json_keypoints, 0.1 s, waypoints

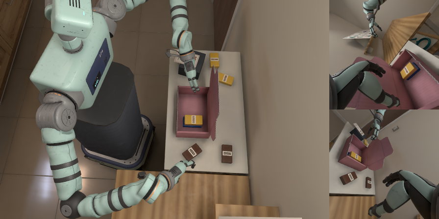R 496 -262 234, 34 6 -94, 43 88 21, 66, tips 13 0 105, 18 79 105, 4 78 105. L 436 138 185, 33 -6 -94, -44 87 -21, 66, tips 13 0 105, 18 -79 105, 3 -78 105. Base. Camera 472 -443 1250, -11 37 -92, 96 29 1
{"right": {"points": [455.8, -270.2, 347.2, 477.6, -300.1, 225.2, 514.7, -224.8, 243.6], "thumb": [12.8, 0.0, 104.7], "index": [17.8, 78.8, 105.5], "middle": [3.5, 78.3, 105.3]}, "left": {"points": [395.4, 145.4, 297.5, 416.7, 175.9, 175.6, 454.4, 101.1, 193.6], "thumb": [13.0, 0.0, 104.6], "index": [18.0, -78.5, 105.3], "middle": [3.2, -78.1, 105.4]}, "base": [0.0, 0.0, 0.000]}

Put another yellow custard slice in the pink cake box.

{"right": {"points": [456.5, -270.6, 347.1, 477.9, -300.6, 225.1, 516.0, -225.5, 243.8], "thumb": [12.9, -0.3, 104.6], "index": [17.8, 78.8, 105.7], "middle": [3.5, 78.5, 105.3]}, "left": {"points": [395.8, 145.2, 298.1, 417.0, 175.8, 176.2, 454.8, 101.0, 194.2], "thumb": [13.1, 0.4, 104.6], "index": [17.9, -78.9, 105.2], "middle": [3.2, -78.3, 105.4]}, "base": [7.2, -16.2, 0.147]}
